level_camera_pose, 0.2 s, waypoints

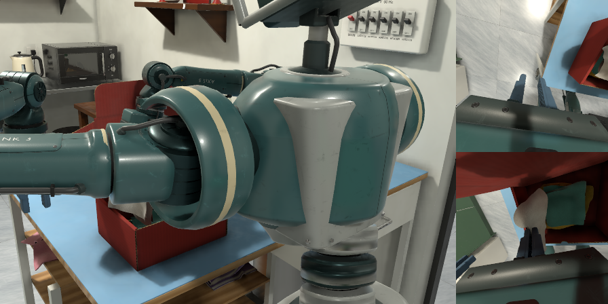R -198 360 917, -22 96 -16, 75 27 61, 3. L -343 356 696, -1 100 0, 77 0 64, 25. Base. Camera 570, 1 33 94, 100 -3 0
R450590479478596484575527561003 L414589424499600500577500564025 B500500500

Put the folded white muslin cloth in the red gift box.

R449593478478596484575527561000 L414589424501600501576499564026
